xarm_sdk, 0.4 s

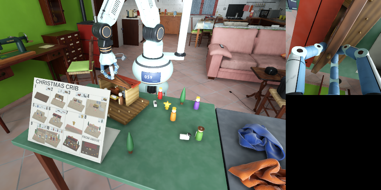R 347 -209 191, -7 5 -100, 89 -45 -9, 14, tips 0 -24 147, 9 7 143, -7 7 143. Base. Camera 1088 76 559, -84 -11 -54, -14 99 0
arm.set_servo_cartesian([346.6, -209.3, 190.5, -175.1, -0.6, 63.0])
arm.set_gripper_position(84)
arm.move_thumb(0.0, -23.9, 146.5)
arm.move_index(9.0, 7.1, 142.6)
arm.move_middle(-6.5, 7.0, 143.2)
base.move(0.0, 0.0, 0.0)

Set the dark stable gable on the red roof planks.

arm.set_servo_cartesian([345.8, -208.6, 182.8, -175.1, -0.7, 63.0])
arm.set_gripper_position(1)
arm.move_thumb(0.0, -13.0, 141.6)
arm.move_index(5.0, 3.1, 139.9)
arm.move_middle(-1.7, 0.9, 139.5)
base.move(0.3, 0.2, 0.0)
